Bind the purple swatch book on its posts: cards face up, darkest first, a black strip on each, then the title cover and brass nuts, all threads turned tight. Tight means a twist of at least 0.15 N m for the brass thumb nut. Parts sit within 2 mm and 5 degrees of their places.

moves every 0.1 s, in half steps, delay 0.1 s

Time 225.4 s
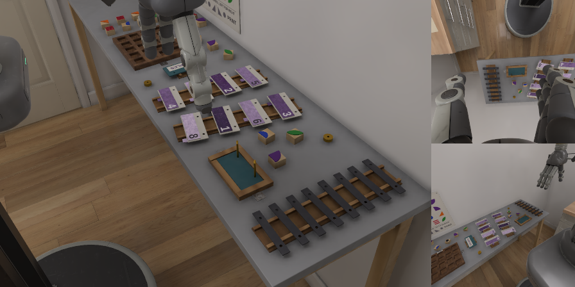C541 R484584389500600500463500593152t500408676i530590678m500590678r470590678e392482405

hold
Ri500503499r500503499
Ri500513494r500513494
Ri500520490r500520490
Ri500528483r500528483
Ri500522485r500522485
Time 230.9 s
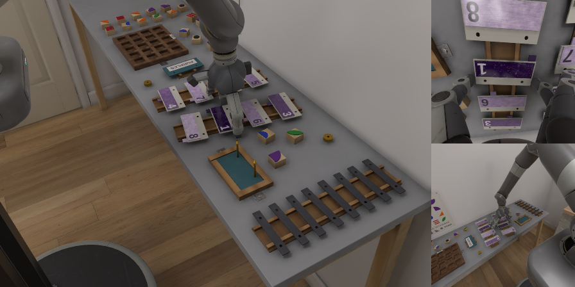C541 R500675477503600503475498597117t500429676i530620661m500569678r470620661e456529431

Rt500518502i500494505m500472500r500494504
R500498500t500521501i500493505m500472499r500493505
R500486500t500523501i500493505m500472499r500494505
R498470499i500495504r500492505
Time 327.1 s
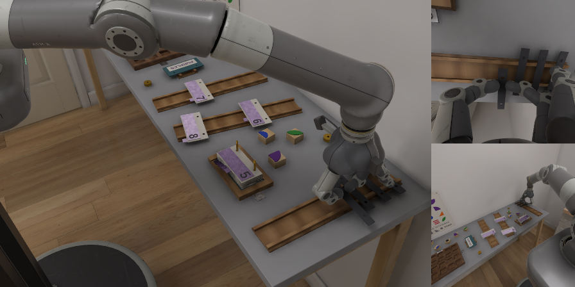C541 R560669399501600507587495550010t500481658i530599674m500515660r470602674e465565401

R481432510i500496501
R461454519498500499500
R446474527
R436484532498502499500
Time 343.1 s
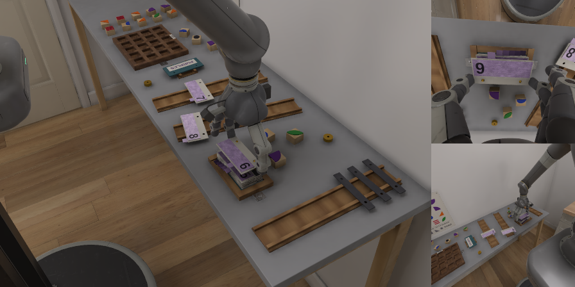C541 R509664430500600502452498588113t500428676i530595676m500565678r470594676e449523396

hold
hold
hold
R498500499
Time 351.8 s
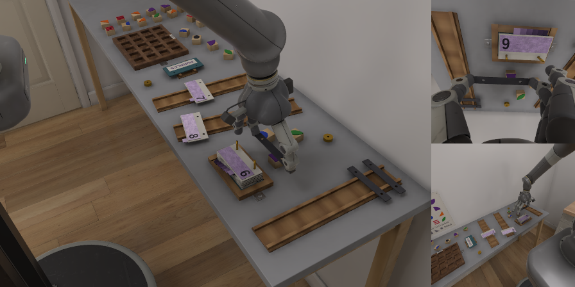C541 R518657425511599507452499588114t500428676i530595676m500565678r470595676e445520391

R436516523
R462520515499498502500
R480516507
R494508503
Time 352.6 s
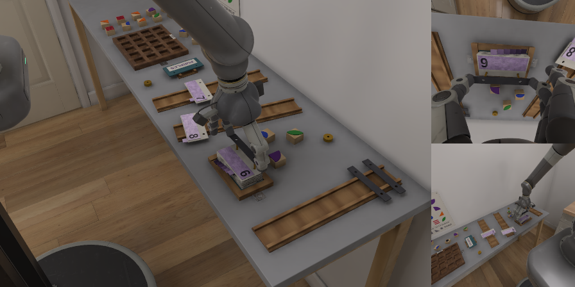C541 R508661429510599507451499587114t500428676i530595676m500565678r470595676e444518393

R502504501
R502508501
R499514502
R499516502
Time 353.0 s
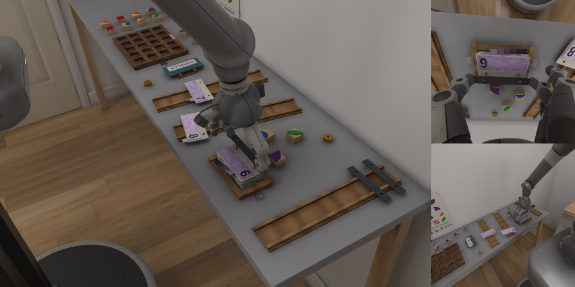C541 R508663429509599508451498587114t500428676i530595676m500565678r470595676e445519393

R500512500
R501506498
R498502499
hold
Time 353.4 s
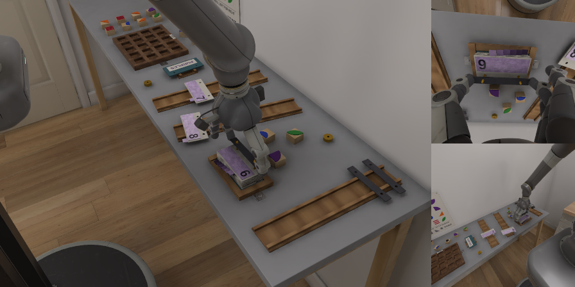C541 R508664429510599508451498587114t500428676i530595676m500565678r470595676e446520393

hold
hold
hold
R500508500
R501518498
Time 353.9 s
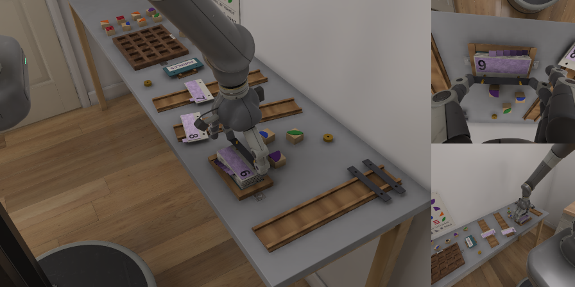C541 R508664429509599508451498587114t500428676i530595676m500565678r470595676e446520393

R500518500
R500514500
hold
R500502500
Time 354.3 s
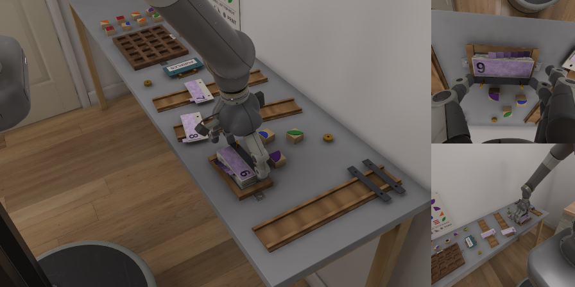C541 R508668429509599508451498587114t500428676i530595676m500565678r470595676e447522394

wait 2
Rt500513501m500480500
Rt500505501m500492501
Rt500499500m500501500
Rt500498500m500502500
Rt500497500m500503500
Rt500496500m500503500
Rt500492501i500512494m500510500r500512494
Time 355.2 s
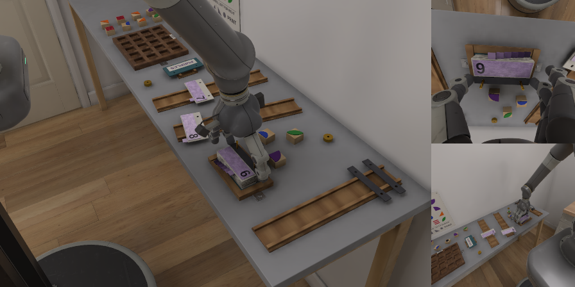C541 R508668429509599508451498587121t500424676i530595676m500569678r470595676e447522394

Rt500494500i500517491r500517491
Rt500497500i500517490r500517490
Rt500501500i500516489r500514490
R500498500i500513490r500512491
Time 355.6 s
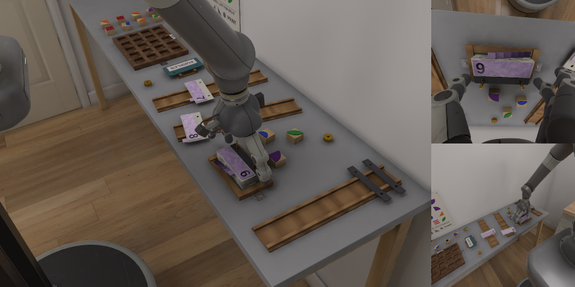C541 R508668429509599508451498587135t500419676i530613666m500577678r470613666e447522394

R500482500t500501500i500510492r500511491
R499460502i500507495
R494442515r500503497e473466499
R487434534500502500500r500504496e471460511
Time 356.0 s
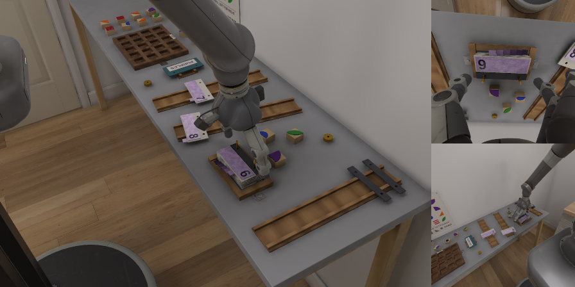C541 R508660430510599508451498587134t500420676i530625657m500577678r470621660e444518393

R481452563499504502500e484468532
R471480587498504503500
R468498597498504503500
R468502597
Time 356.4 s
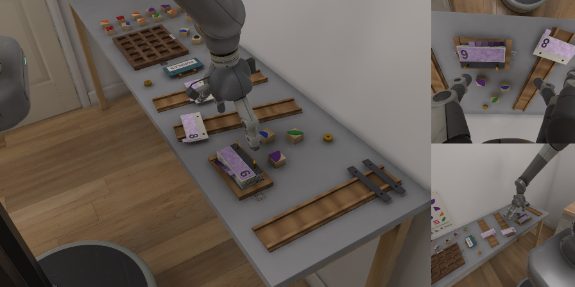C541 R502654447508599506454498589134t500420676i530625657m500577678r470621660e442512404

R465502598499504502500
R466502596498504503500
R468502597498504503500
R467502599499504502500
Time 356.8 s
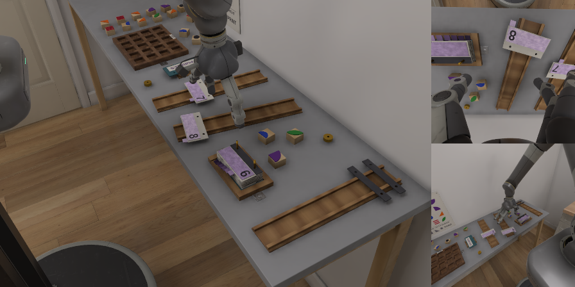C541 R495654469507600505457499590134t500420676i530625657m500577678r470621660e444512419

R465504598501504503500
R466502596501504503500
R468502597499504502500
R468502597499504502500
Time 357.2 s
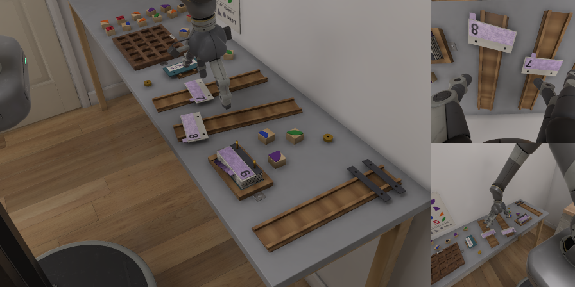C541 R488655490505600504460499592134t500420676i530625657m500577678r470621660e445514433

R467508599499504502500
R467516594e508530560
R473532579501502503500e512538553
R479548557501504503500e514544549
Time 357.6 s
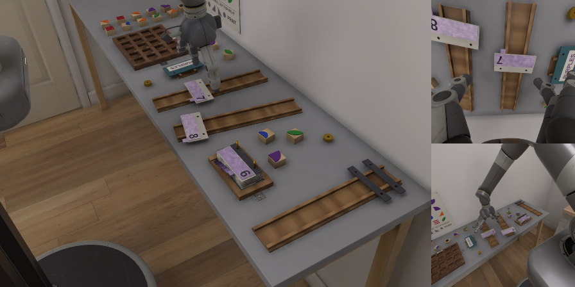C541 R482659511503600503462499593134t500420676i530625657m500578678r470621660e447520447

R488550533
R496540511
R500522500
hold
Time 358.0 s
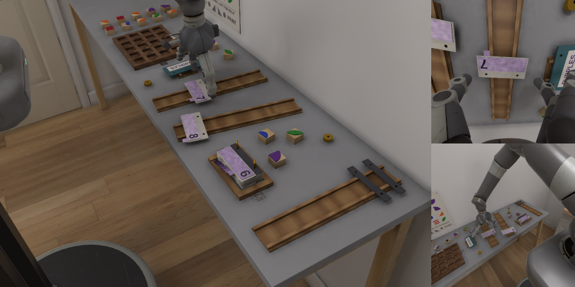C541 R480668515503600503464498593134t500420676i530625657m500578678r470621660e449526453

R500498500500500500500
hold
hold
R502518501t500501500m500499500r500503497
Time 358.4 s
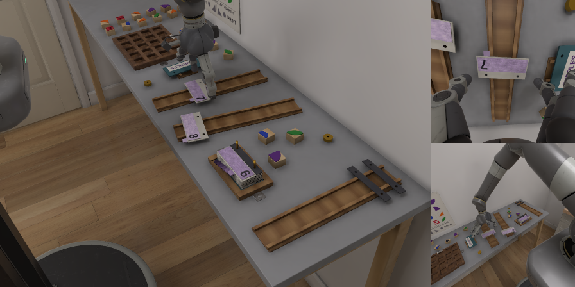C541 R480668515503600503464499593134t500420676i530625657m500578678r470621660e449526453

R501534503500498500500t500502500i500499501m500496501
R499534502t500501500i500500499m500499500
R500524500t500503500i500499501m500495501r500503497
R499514497t500499500i500501499m500501500r500504496
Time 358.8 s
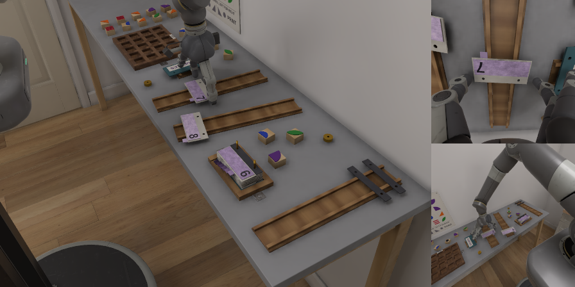C541 R480674515503600502463499593129t500422676i530624657m500575679r470620661e451531455

Rt500502500i500499501m500496500r500504497
Rt500499499i500499500m500502499r500505496
Ri500502498
Rt500503499i500503497m500498499
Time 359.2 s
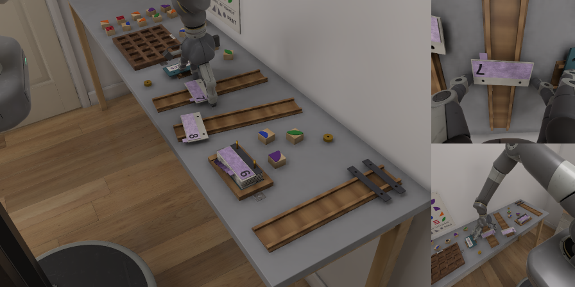C541 R480675515503600503463499593128t500423676i530620661m500575678r470623658e451531455

Rt500511500i500504496m500490500
Rt500505501i500503498m500492501r500500499
Rt500501500i500504496m500497500r500501498
Rt500500501i500503497m500493501r500502498
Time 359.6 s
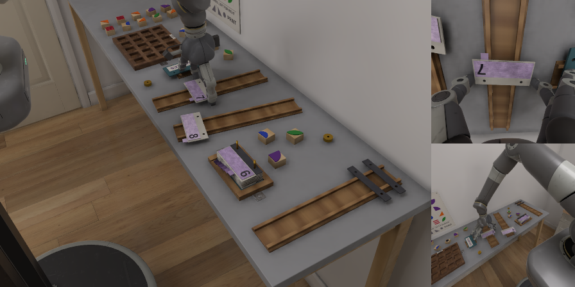C541 R480675515503600503463499593118t500427676i530622659m500569678r470620661e451531455

Rt500509502i500497502m500482501r500501499
Rt500518502i500492506m500472500r500497502
R500500500t500520502m500473500r500493505
R500498500t500522501i500492506m500471499r500493505
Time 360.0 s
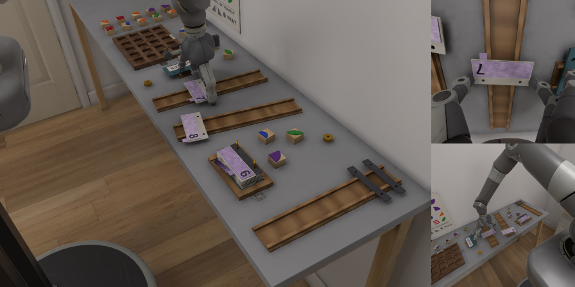C541 R480675515503600503463499593114t500428677i530617663m500565678r470613666e451531455

R500486500i500492505r500496502
R500468500i500492505
R502444497t500519501i500492505m500472499r500502499
R503426486499498502500t500518500i500493504m500473499
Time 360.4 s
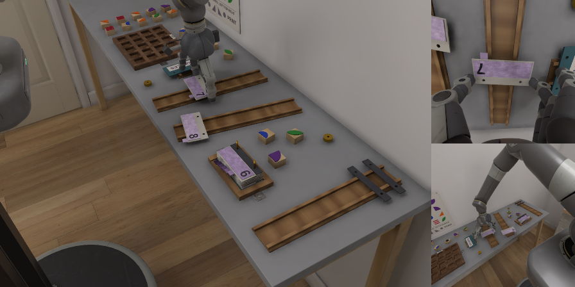C541 R480668515503600503463499593113t500428677i530608668m500565678r470604673e449526453

R514428460t500517501i500493504m500474500
R522444432499496502500t500516501i500493504m500476500
R529470413499496502500t500515501i500494503m500477500r500501499
R534490404499496502500i500495503m500478500
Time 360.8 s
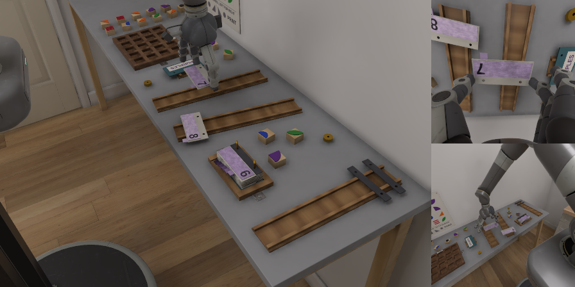C541 R485656502502600502460499592114t500428676i530600673m500565678r470607671e446517441

R535500402499496502500i500495503
R535502402499496502500t500514501m500479500
R533502401499496502500
R535502402t500519501m500471499e506500432
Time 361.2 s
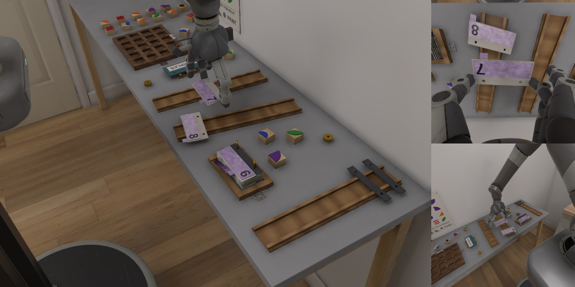C541 R492656480501600502457498590114t500428676i530596676m500566678r470604673e447515427

R535502402499498502500t500520501m500470499
R533502401499496502500i500499500r500504497
R533502401499496502500
R532502403497496501500
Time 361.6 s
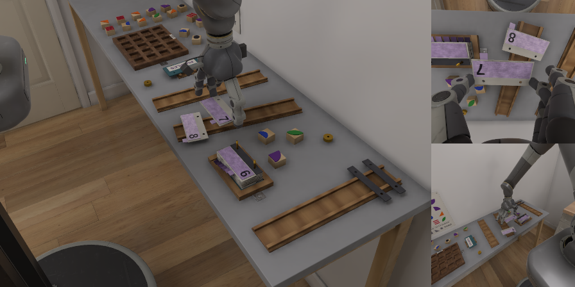C541 R499656458500600502455498589114t500428676i530594676m500565678r470602674e447516412

R532502403497496501500
R534502404
R532506412500498500500
R526512423500496500500
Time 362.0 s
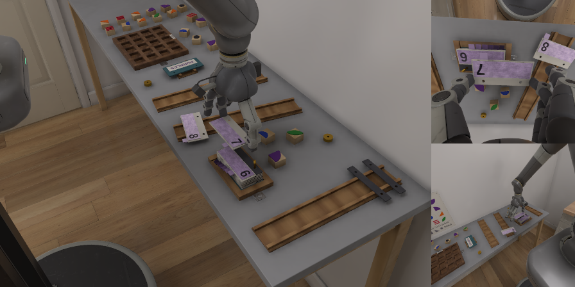C541 R506657437499600502452498588114t500428676i530594676m500565678r470602674e446518401

R519516446
R511518469
R504514489
hold
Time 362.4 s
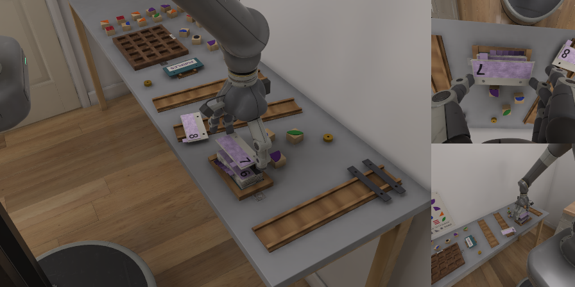C541 R508661429499600502451498587114t500428676i530594676m500565678r470602674e447521397

hold
hold
R501502498
R499504497502502501500
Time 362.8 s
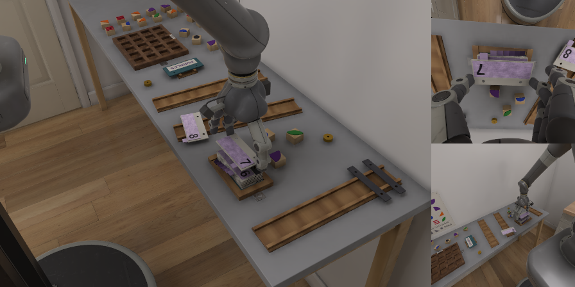C541 R508661429500600501451499587114t500428676i530594676m500565678r470602674e447521397

R498510499
R500514500
R500516500
R500512500
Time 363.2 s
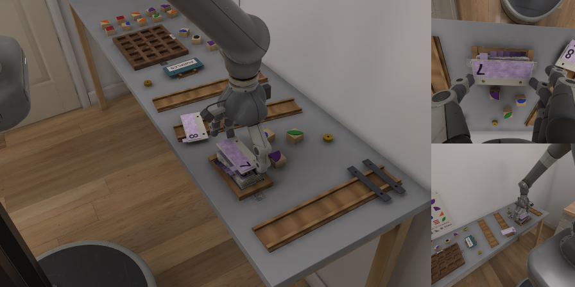C541 R508664429499600502452498588114t500428676i530594676m500565678r470602674e448523396

R500506500501500498500
hold
hold
hold
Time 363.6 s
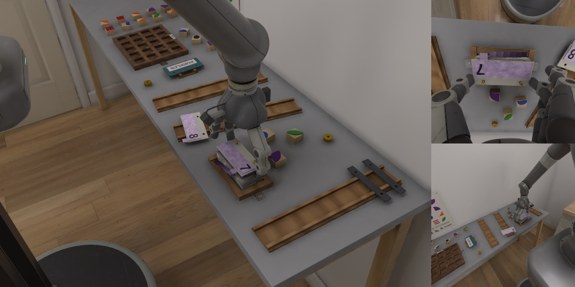C541 R508664429500600503452498588114t500428676i530594676m500565678r470602674e449523396

R499512502
R499522502
R500516500
R500506500
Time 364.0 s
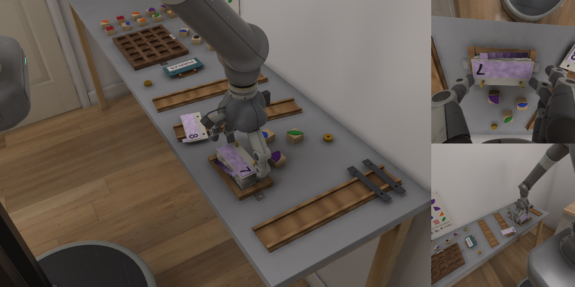C541 R508667429500600503452498588114t500428676i530594676m500565678r470602674e450525396

hold
hold
Rt500515502m500478500r500505497
Rt500505501m500492501r500502499
Rt500499500m500501500r500501500
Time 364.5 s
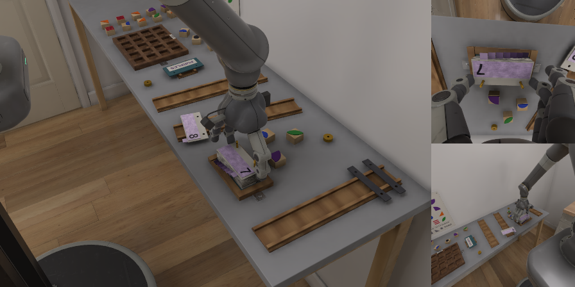C541 R508667429500600503452498588114t500428676i530594676m500566678r470603674e450525396

Rt500498500m500502500r500499500
Rt500497500m500503500
Rt500496500m500504500
Rt500492501i500514493m500510500r500512493
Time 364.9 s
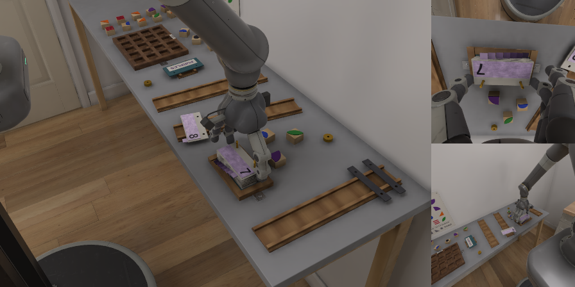C541 R508668429500600503452498588123t500424676i530595676m500570678r470602674e450525396

Ri500520489r500516489
Rt500497500
Rt500501500i500515489r500506496
Ri500512491r500513489
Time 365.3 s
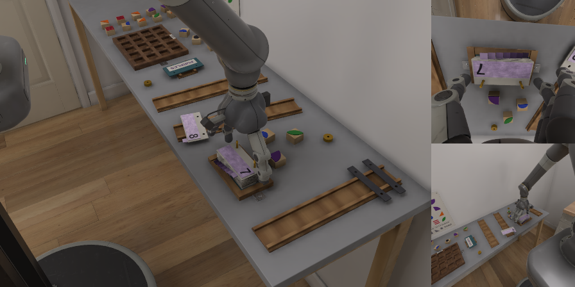C541 R508668429500600503452498588135t500419676i530614665m500578678r470613667e450525396

Rr500511490
R500496500i500506495r500508493
R500476500
R503454499
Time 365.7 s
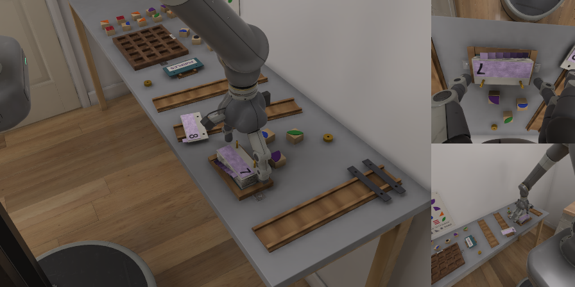C541 R508666429500600503452498588134t500420676i530624658m500578678r470624657e449524396

R522440494501500498500
R546440487502500497500
R574462480503500495500
R593488477505500491500
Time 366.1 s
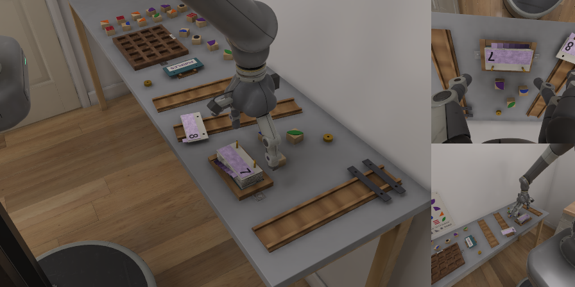C541 R518654426503600504452498588134t500420676i530624657m500578678r470624657e447521394

R602504475506500490500
R602504475506498490500e529558482
R602504475506498490500e528562484
R602504475505500487500e528562491
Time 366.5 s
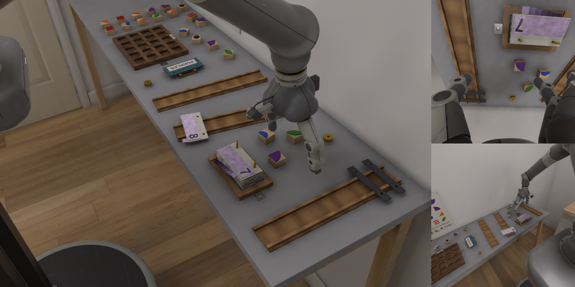C541 R543655420510599509451497587134t500420676i530624657m500578678r470624657e453534391

R602504475505500487500
R600504474505500487500
R599510476505500487500
R595516478505500487500
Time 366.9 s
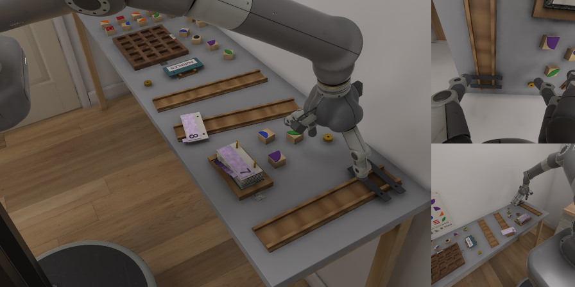C541 R562656415517598513451497587134t500420676i530624657m500578678r470624657e460550392

R582536482504500489500
R561552486504500489500
R534554492
R514540496501500494500
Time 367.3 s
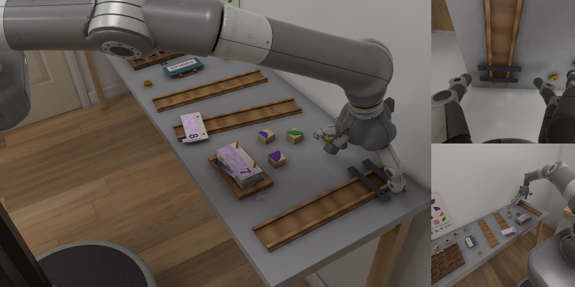C541 R576666411523596516450498587134t500420676i530624657m500578678r470624657e465570398

R503522502
hold
hold
R500500500
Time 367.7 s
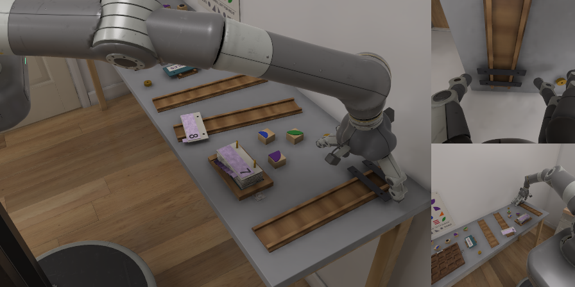C541 R576668411525596516450498587134t500420676i530624657m500578678r470624657e465571397

R500502500t500501500m500498500
R500516500t500503500i500499501m500495501r500499501
R499530502t500501500i500501500m500499500r500501500
R499534502t500503501i500499501m500495501r500499501
R500528500t500499499i500501500m500501499r500500499
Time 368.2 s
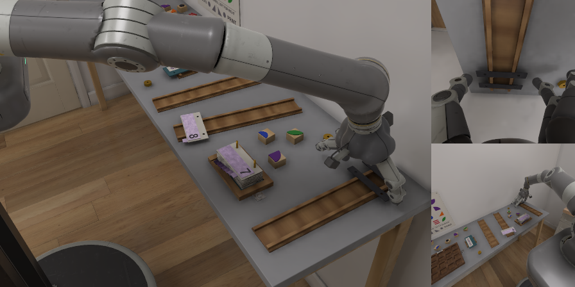C541 R576673411525596516450498587129t500422676i530625657m500575679r470625657e465575398

R500516500t500502500i500498501m500496500r500499501
Rt500499499i500501499m500503499r500503497
R498500499500498500500
Ri500501499r500503497
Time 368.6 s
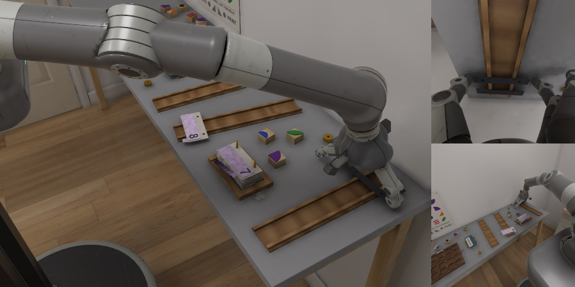C541 R576675411525596516450498587128t500422676i530624657m500574678r470622659e465577399

Rr500503497
Rt500504500m500496500r500503498
Rt500511500m500489500
Rt500504501i500499501m500495501r500502498
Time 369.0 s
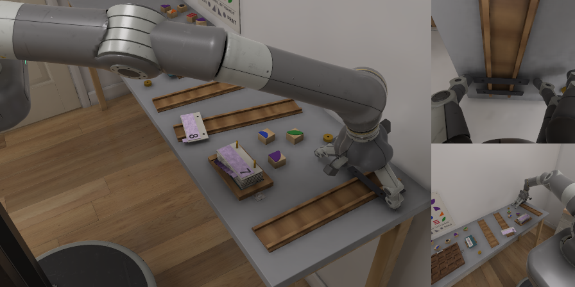C541 R576675411525596516450498586127t500424676i530624657m500574678r470623659e465577398

R500500500t500508502i500497503m500489502r500496504
Rt500512502i500494505m500482502r500493506
Rt500514501i500492506m500480501r500493506
R500500500i500492506r500492506
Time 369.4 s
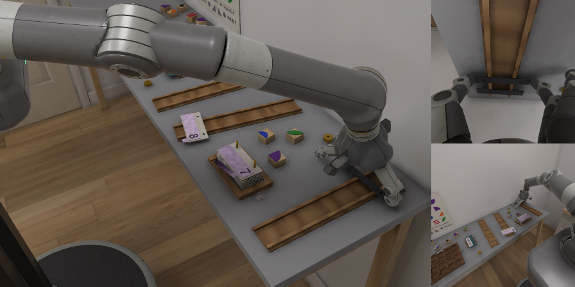C541 R576675411525596516450498586115t500429677i530619661m500567679r470618662e465577399

R500486500t500514500i500492506m500481500r500492506
R499468502i500492505r500492506
R495442502i500492505r500492505
R487426502i500492505r500492505
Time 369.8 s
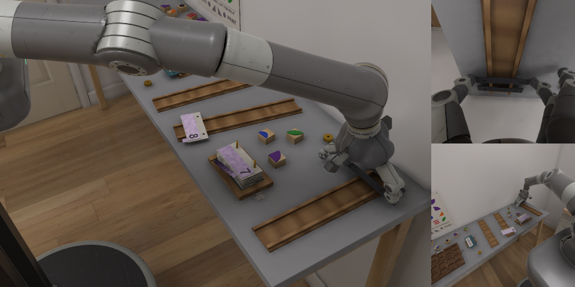C541 R576670411525596516450498586114t500430676i530610667m500568679r470611668e465570397

R469432506i500493504m500480501
R449452513i500493504r500494503
R436466516i500493504e467414461
R422480520i500494503r500496502e463420460
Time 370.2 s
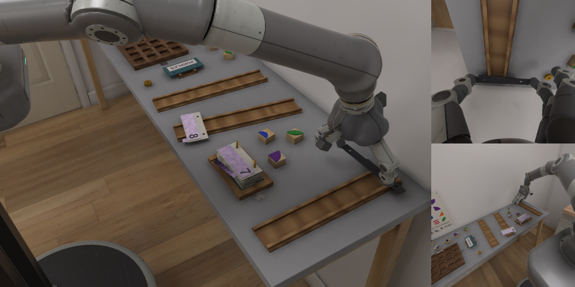C541 R568657413525595516450499586114t500430676i530602672m500568679r470602673e459551389

R409494522i500494503r500495502
R401500524
R396504526
R396504526499502502500i500498501r500497501
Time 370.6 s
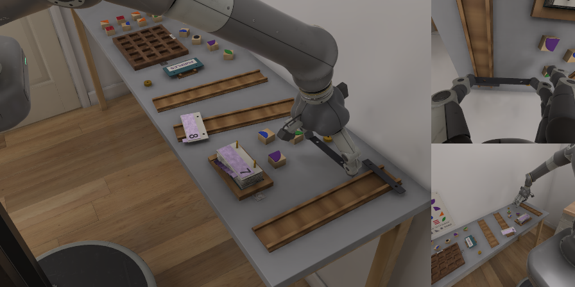C541 R545656419526595516450499587114t500430676i530596675m500568679r470596675e450533384

R396504526
R396504526501500503500
R397504524
R403506521
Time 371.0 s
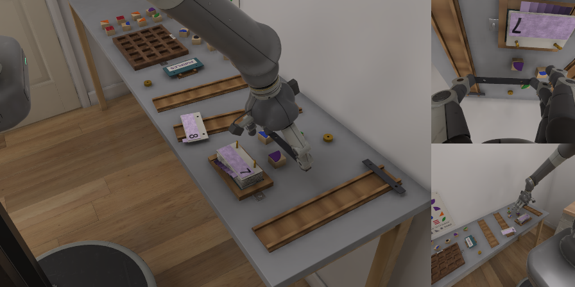C541 R525657424526595515451499587114t500430676i530595676m500568679r470594676e442519387

R414510522
R437518517
R465522510
R486516504
